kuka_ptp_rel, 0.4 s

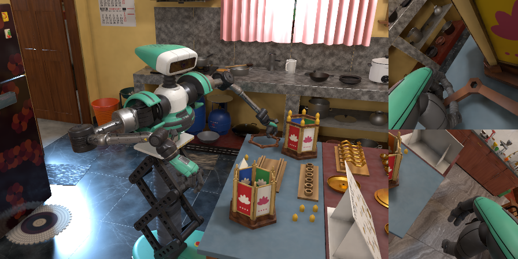R joints 102 104 -89 122 91 -62 3, 397 -400 331, 0 0 -100, 96 26 0, 34, tips 15 22 124, 24 71 125, 6 71 125, -10 40 66, -21 39 60. L joints 60 90 -106 70 53 -30 94, 282 751 37, 1 0 -100, -26 -97 0, 2, tips 18 -34 106, 19 -58 108, 6 -45 63, -10 -43 56, -22 -42 51. Torso joints 318. Base. Camera 1003 -1281 1031, -50 76 -40, 84 54 -2

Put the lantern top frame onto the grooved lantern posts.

R: PTP_REL {A1 0.10, A2 -0.11, A3 0.16, A4 -0.06, A5 0.07, A6 -0.21, A7 0.06}
R: GRIP(34.7)
L: PTP_REL {A1 7.07, A2 9.46, A3 2.47, A4 17.62, A5 -6.44, A6 -8.06, A7 -3.54}
L: GRIP(0.0)
SET_torso({t1 -1.2})
